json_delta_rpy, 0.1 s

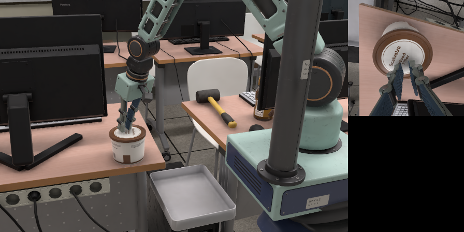R 465 334 836, 30 17 -94, -47 88 1, 15. Camera -605 518 1339, 87 -28 -40, -30 -95 1

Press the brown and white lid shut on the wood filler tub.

{"arm": {"position": {"x": 0.3, "y": 0.3, "z": 2.1}}}
